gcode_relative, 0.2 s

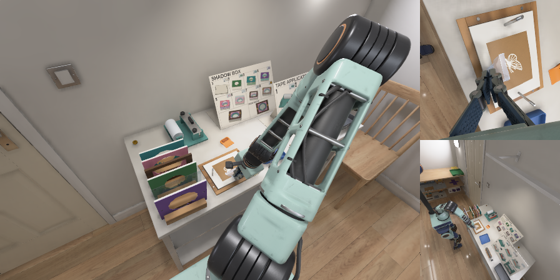R 358 -241 45, 32 0 -95, 95 0 32, 1. Base. Head -29 46. Camera -8 97 766, 61 -33 -72, -48 -88 0

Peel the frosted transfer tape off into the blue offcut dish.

G91 G1 X-5.6 Y0.1 Z0.2 A0.0 B-1.3 C-0.4 S0.0
